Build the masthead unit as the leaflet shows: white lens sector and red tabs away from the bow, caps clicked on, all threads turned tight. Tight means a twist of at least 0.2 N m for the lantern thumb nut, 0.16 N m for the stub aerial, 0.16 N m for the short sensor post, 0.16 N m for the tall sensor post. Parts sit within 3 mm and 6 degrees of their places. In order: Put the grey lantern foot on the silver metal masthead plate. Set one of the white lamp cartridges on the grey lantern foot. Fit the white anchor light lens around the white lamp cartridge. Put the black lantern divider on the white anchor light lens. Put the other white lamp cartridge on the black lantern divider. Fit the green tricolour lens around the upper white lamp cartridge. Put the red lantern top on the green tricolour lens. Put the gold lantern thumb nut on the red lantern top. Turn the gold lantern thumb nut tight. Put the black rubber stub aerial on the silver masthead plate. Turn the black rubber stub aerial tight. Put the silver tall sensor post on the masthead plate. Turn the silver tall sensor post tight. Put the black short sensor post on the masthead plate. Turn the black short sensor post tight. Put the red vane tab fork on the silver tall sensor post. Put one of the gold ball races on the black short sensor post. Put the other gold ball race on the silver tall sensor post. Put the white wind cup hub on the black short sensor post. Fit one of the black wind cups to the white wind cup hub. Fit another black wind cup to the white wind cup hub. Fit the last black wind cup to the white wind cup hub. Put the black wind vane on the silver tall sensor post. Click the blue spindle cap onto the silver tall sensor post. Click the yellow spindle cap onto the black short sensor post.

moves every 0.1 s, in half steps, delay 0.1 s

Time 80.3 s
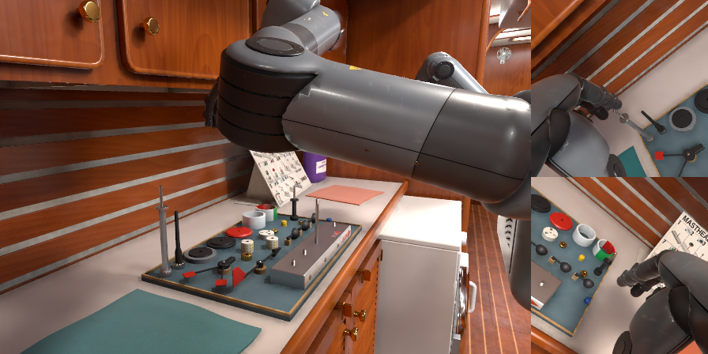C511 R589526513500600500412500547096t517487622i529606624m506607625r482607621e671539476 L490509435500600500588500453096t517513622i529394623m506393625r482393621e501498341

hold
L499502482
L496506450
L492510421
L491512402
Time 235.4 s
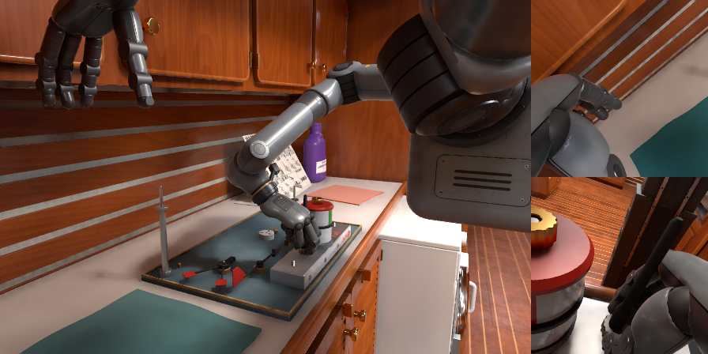C511 R523580453526595517565496424018t516530623i525565624m506563624r487540561e555489497 L455498361500600500586500450096t517513622i529394623m506393625r482393621e538453282

R500502506499604501500t500501500i500501500m500501500e588484544
R501502501499520501500t500500499i500502500m500502500
R501502496500430500500t500499500i500502500m500502500r500500501e440512471
R500502492501388499500t500499500
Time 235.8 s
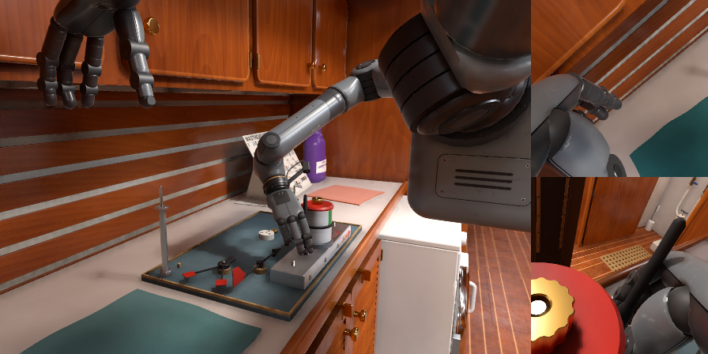C511 R523580454530595499511495401021t516529623i525567625m506566624r487540562e569487504 L456498361499600500586501450096t517513622i529394623m506393625r482393621e538453282

R498500490503380500500e416508446
R503498491503376500500e426498444
R508496497503376500500t500500499m500501500e437488447
R508496500503378500500e449486452
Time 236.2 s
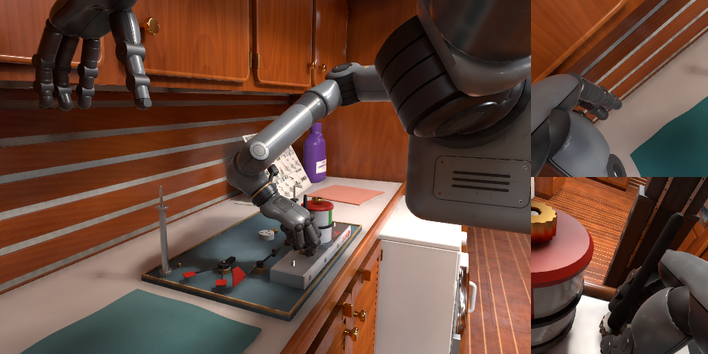C511 R523581453521595522582495443023t516527623i525568625m506566624r487540562e551489494 L455498360500600500586500450096t517513622i529394623m506393625r482393621e538454282

R508498500503378500500t501500500i500498500m500499501r500500505
R507500498503378500500t501506499i500497499m500498499r500500504e474478470
R504500498501394499500t502519495i499491497m500492497r500500501
R501498499501476499500t503530490i499486496m500487495r500500497
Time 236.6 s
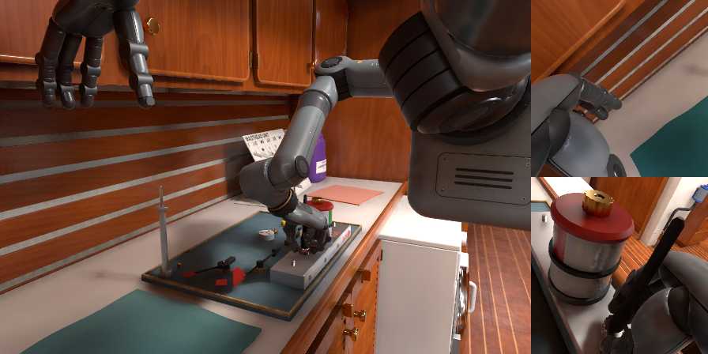C511 R524581453495595531596496527022t517527623i525566624m506566624r487540566e543486486 L455498361500600500586500450096t517513622i529394623m506393625r482393621e539453282

R497498500500564500500t502525492i499488497m500489496e509512511
R496498502499610501500r500500497
R496498502500620500500t502519494i499491498m500492497r500500497e528518532
R496500502500620500500t502514496i500494498m500494498 Le500500500
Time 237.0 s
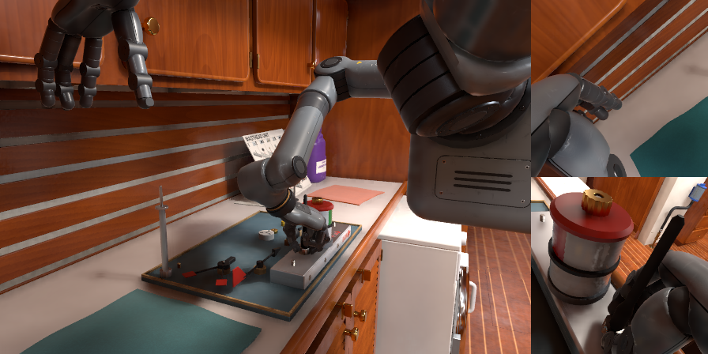C511 R523581453503595531600496503018t517530623i525564624m506564624r487540563e545487487 L455498361500600500586500450096t517513622i529394623m506393625r482393621e538454282

R497500503499620501500t501509498i500496499m500496499r500500497e554508548
R499498504497620503500t501506498i500498499m500498499e567502554
R499500504497618500500t501504499i500499500m500499500e577494553
R500500506497618500500t500502500m500499500r500500501
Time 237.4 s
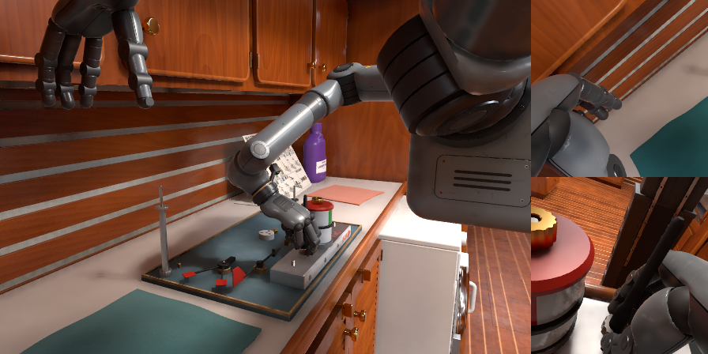C511 R523581453526595517565496424019t517529623i525565624m506565624r487540559e556489497 L455498361500600500586501450096t517513622i529394623m506393625r482393621e538454282

R500500506499604501500t500501500i500501500m500501500e588484544
R501500501499522501500t501500500i500501500
R501500496500430500500t501499500i500502500m500502500e440510471
R497502492501386499500t500498500
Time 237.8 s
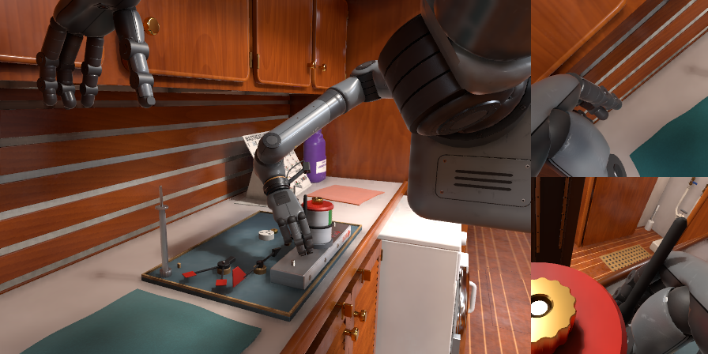C511 R523580454530595498510495401022t517528623i525566625m506567624r487540560e569487504 L456498361499600500586501450096t517513622i529394623m506393625r482393621e538453282

R497500492503378500500e410506444
R501498493503376500500e426496444
R508496497503376500500t500499500r500500501
R510498498503376500500e449490452
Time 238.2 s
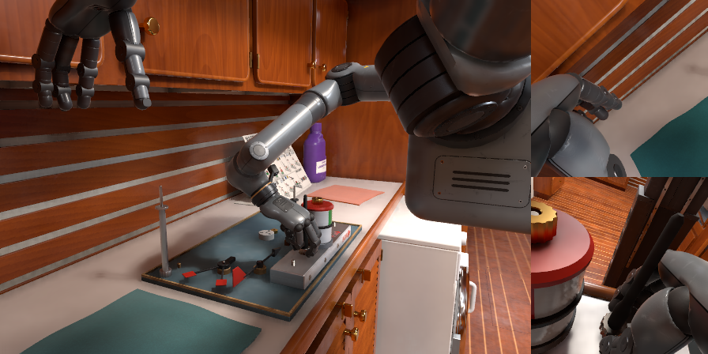C511 R523581453521595522581495442025t517526623i525568625m506567624r487540560e552489494 L455498360500600500586500450096t517513622i529394623m506393625r482393621e538454282

R508498500503376500500t500502500i500498500m500498500r500500507e460480460
R506498500503378500500t500507499i500497499m500497499r500500505 Le500500500
R503498500503394500500t501517496i499493498m500493498r500500502e481476474
R501500499501476499500t502525492i499489497m500490496r500500497
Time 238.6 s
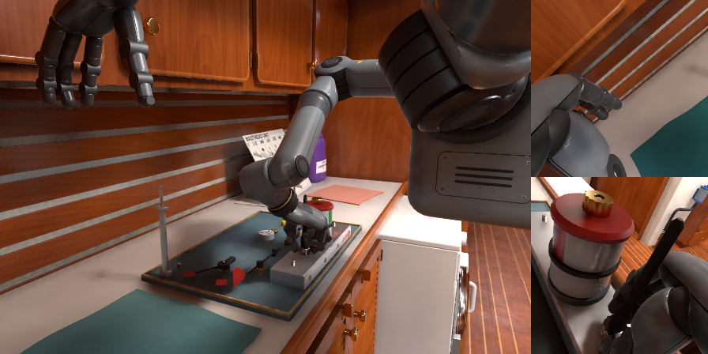C511 R524581453495595530596496527022t517527623i525566624m506566624r487540565e544486486 L455498361499600500586500450096t517513622i529394623m506393625r482393621e539453282

R497498500500566500500t501517495i499493498m500494498
R496498502500610500500t501513496m500495498r500500497e518520522
R494498503500616500500t501512497i500494499m500496499r500500497
R494500503499620501500t501510497i500496499m500497499
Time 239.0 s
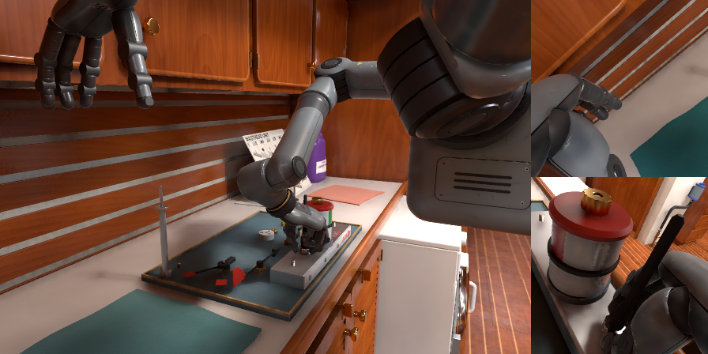C511 R523581453503595531600496503019t517529623i525565624m506564624r487540562e545487487 L455498361500600500586500450096t517513622i529394623m506393625r482393621e538454282

R497498503499620501500t502508498m500497499r500500497e554506548
R499500504497618500500t501506498i500497499m500498499
R497500506497618500500t501505499i500499500m500499500e577494553
R500500506499620501500t500502500r500500501
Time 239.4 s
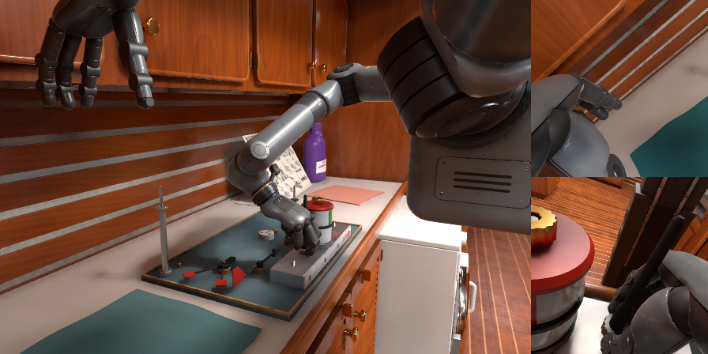C511 R523581453526595517565496424020t517528623i525565624m506564624r487540559e556490497 L455498361500600500586500450096t517513622i529394623m506393625r482393621e538454282

R500500506499604501500t499500500i500501500m500501500e588486544
R501498501499524501500t500499500i500501500m500501500
R500498497500440500500t500499500i500502500m500502500e451506476
R497500492501400499500t500498500
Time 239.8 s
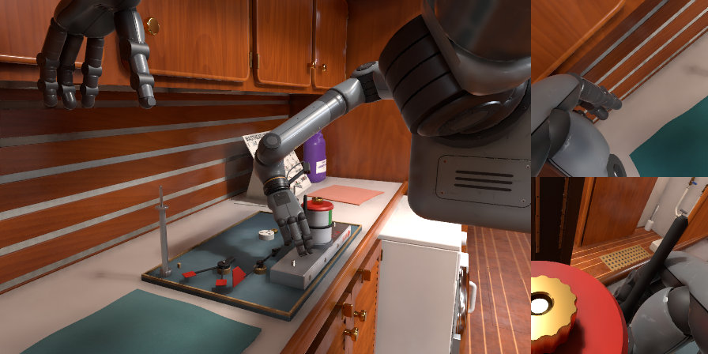C511 R523581454530595498510495401022t516528623i525566624m506567624r487540560e570488504 L456498361499600500586501450096t517513622i529394623m506393625r482393621e538454282

R497502492501392499500t500499500e418510450
R503500494503388500500e429502450
R506498497503388500500t500499500m500501500r500500502
R508498497503388500500e448490454
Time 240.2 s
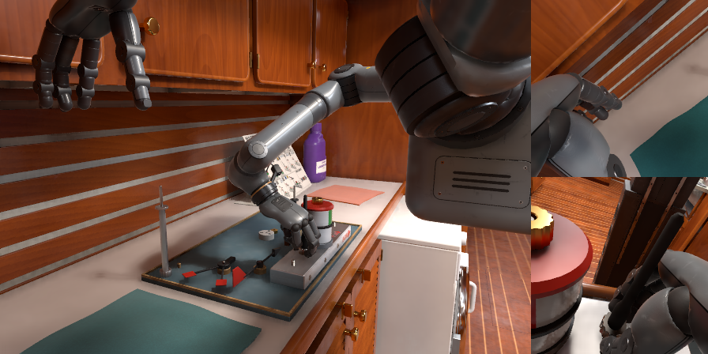C511 R523581453523595520575495434025t516526623i525568624m506567624r487540560e553490495 L455499360500600500586500450096t517513622i529394623m506393625r482393621e538454282

R507498498501388499500r500500503e455486458
R506498500503388500500i500501500r500500504 Le500496500
R504500498503398500500r500500504e476478472
R504500498503434500500t501500500r500500503
